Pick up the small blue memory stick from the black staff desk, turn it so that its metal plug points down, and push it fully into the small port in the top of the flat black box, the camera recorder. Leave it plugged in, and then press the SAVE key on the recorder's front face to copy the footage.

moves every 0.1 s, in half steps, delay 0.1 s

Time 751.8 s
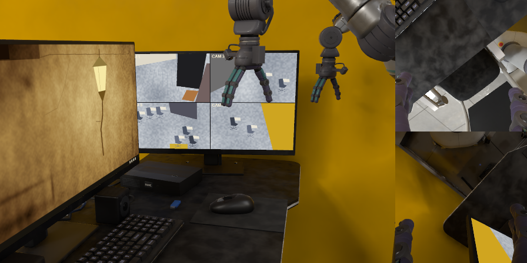C512 R594539539500600500414500450083t500450596i508549597m492549597e635460527 L524526436500600500586500550083t500550596i508451597m492451597e555454472

hold
R497492497499502508500t500504500i500496500m500496500 L493498511500504500500t500496500i500504500m500504500
R490482495498508523500t500507500i500493500m500493500 L485496526500510503500t500493500i500507500m500507500
R485468492497512539500t500510500i500490500m500490500 L473494546501516504500t500490500i500510500m500510500
R480458488494516555500t500510500i500490500m500490500 L465492564501522504500t500489500i500510500m500510500
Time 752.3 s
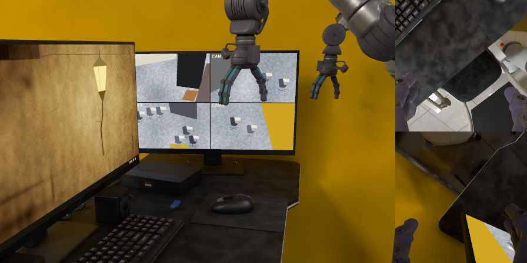C512 R592536539489599499412490453076t500456596i508543597m492543597e637458528 L521525440499600500589501546077t500545596i508456597m492456597e556454473

R476452487493520563500t500509500i500490500m500490500 L459490572500526506500t500491500i500511500m500511500
R474450485493522566500t500507500i500489500m500489500 L457490573500526506500t500493500i500511500m500511500
R473450484493520566500t500506500i500489500m500489500 L457490573501526507500t500495500i500504500m500504500e505516527
R471452485495520565500t500505500i500489500m500489500 L457490573501526507500t500495500i500504500m500504500
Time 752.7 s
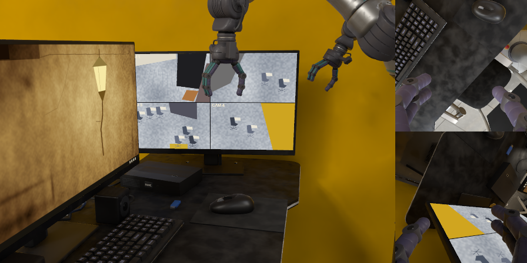C512 R586526535445583499421447467053t500466597i508531597m492531597e648452530 L512523455495600500596505528053t500534596i508469597m492469597e558456479

R473452486495520565500t500506500i500489500m500489500 L457490576501526504500t500497500i500501500m500501500
R473452486495520565500t500507500i500489500m500489500 L455490574501526504500t500495500i500509499m500509499
R471452485493520566500t500508499i500494499m500494499 L457490573501528507500t500502500i500501500m500501500
R470454483493520566500t500508499i500496499m500496499 L457490573501526507500t500500499i500501500m500501500
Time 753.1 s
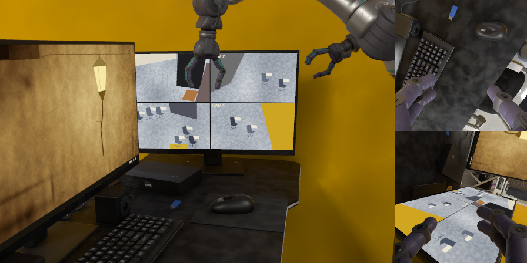C512 R580515532413548507451415481034t500473597i508518597m492518597e653451532 L502521471491600502599509509044t500529596i508474597m492474597e557460483

R471454485495520565500 L457490573501526507500t500497500i500503500m500503500
R471452485495520565500t500505500i500499500m500499500 L456492572500526506500t500483497i500513498m500513498e478536508
R471454485495520562500t500504500 L459492569501526504500t500499500i500499500m500499500e474540504
R473460486494518558500t500501500 L462492564501524504500t500503500
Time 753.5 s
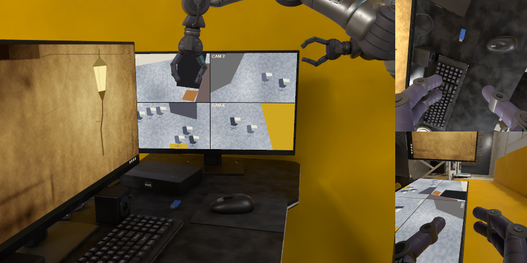C512 R573504529402503520495401490024t500481596i508516596m492516596e647458536 L493519487487599504599513489030t500522595i508480596m492480596e554466485

R478468490496514545500t500508497i500493498m500493498 L469492550501518504500
R486476493499510533500t500501500i500499500m500499500 L479494534501512504500
R493486495500506518500t500504500i500497500m500497500 L490496519
Rt500499501i500503501m500503501
